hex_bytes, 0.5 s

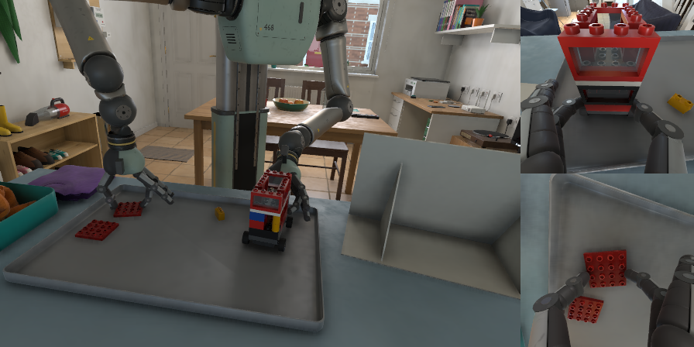R -309 381 690, 0 100 0, 98 0 21, 51, tips 0 -36 145, 23 100 132, 0 33 147, -23 102 129. L 60 362 673, -21 44 -88, -96 7 26, 58, tips 0 40 145, 23 -77 145, 0 -36 147, -23 -78 145. Base. Camera 410, 2 38 92, 100 -6 0

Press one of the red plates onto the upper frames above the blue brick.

800800800800800800CD780085F80180080C7FF80079D7FC800800800800800800800800800A8B800800800800800800800800800800800800800800800
